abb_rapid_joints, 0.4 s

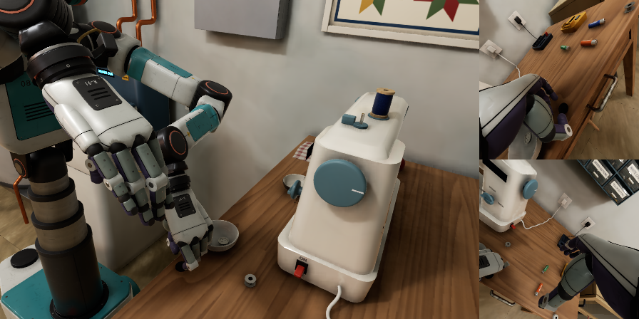R joints 85 46 -52 108 59 -98 48, 583 -194 255, 0 0 -100, 100 0 0, 93, tips 15 -10 122, 21 103 119, 4 105 123, -13 105 119, -28 101 98. L joints 74 21 -82 99 39 -70 56, 556 -71 12, 0 0 -100, -90 43 0, 14, tips 17 -24 104, 17 -72 105, 6 -36 86, -8 -31 78, -19 -32 71. Torso joints 308. Camera 850 -408 470, -42 78 -46, 86 51 6
T_ROB_R: MoveAbsJ [84.6,46.1,-52.0,107.5,59.1,-97.5,48.0], vmax, fine, tool0;
T_ROB_R: g_MoveTo 93.1;
T_ROB_R: Set_thumb [14.8,-9.7,122.0];
T_ROB_R: Set_index [21.3,103.4,119.1];
T_ROB_R: Set_middle [3.9,105.1,122.9];
T_ROB_R: Set_ring [-12.6,105.4,119.5];
T_ROB_R: Set_little [-28.4,101.5,98.4];
T_ROB_L: MoveAbsJ [74.4,20.8,-82.3,99.1,39.2,-69.7,55.8], vmax, fine, tool0;
T_ROB_L: g_MoveTo 14.4;
T_ROB_L: Set_thumb [17.0,-24.4,104.2];
T_ROB_L: Set_index [17.3,-71.5,105.1];
T_ROB_L: Set_middle [6.4,-36.2,86.3];
T_ROB_L: Set_ring [-8.3,-31.4,77.8];
T_ROB_L: Set_little [-18.7,-32.0,70.8];
Set_torso [308.1];

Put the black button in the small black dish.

T_ROB_L: MoveAbsJ [73.4,20.5,-82.7,98.1,38.1,-68.9,55.9], vmax, fine, tool0;
T_ROB_L: g_MoveTo 14.0;
T_ROB_L: Set_thumb [16.9,-24.3,104.2];
T_ROB_L: Set_index [17.2,-71.6,105.0];
T_ROB_L: Set_middle [6.1,-36.0,85.6];
T_ROB_L: Set_ring [-8.3,-31.3,77.6];
T_ROB_L: Set_little [-17.8,-32.8,70.6];
